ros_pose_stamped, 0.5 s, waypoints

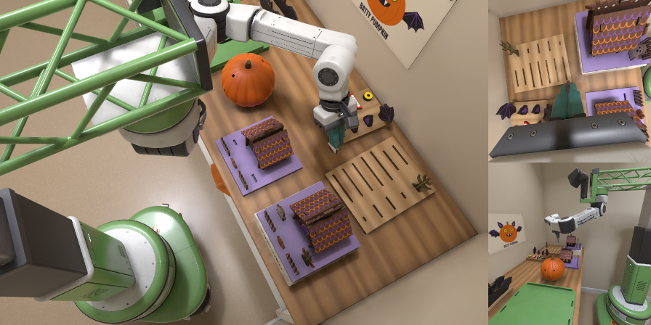R 719 -80 230, 3 -42 -91, -100 -5 -1, 5. Base. Camera 331 -334 1076, 16 33 -93, 90 -43 0
pose: {position: {x: 0.7194, y: -0.0797, z: 0.2301}, orientation: {x: 0.707, y: -0.674, z: 0.160, w: 0.145}}
gripper: {position: 0.0049}
base: {forward: 0.0000, left: 0.0000, turn_left: 0.000}

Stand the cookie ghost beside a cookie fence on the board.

pose: {position: {x: 0.5802, y: 0.0598, z: 0.2777}, orientation: {x: 0.697, y: -0.683, z: 0.156, w: 0.149}}
gripper: {position: 0.0034}
